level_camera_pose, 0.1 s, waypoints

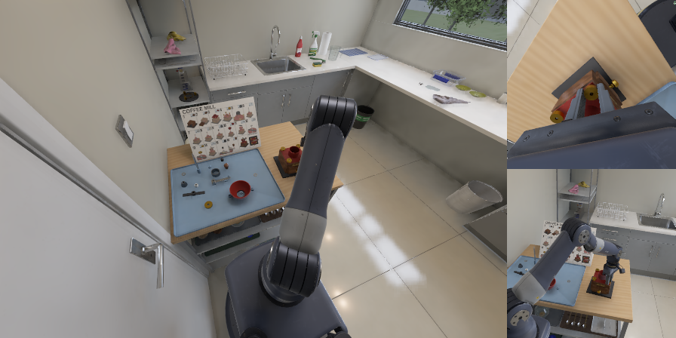R 276 642 626, 0 100 0, -16 0 -99, 25. Base. Camera 748, 0 76 64, 100 0 0
R569660407500600500484500401025 B500500500

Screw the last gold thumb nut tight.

R569660406501600499426500433013
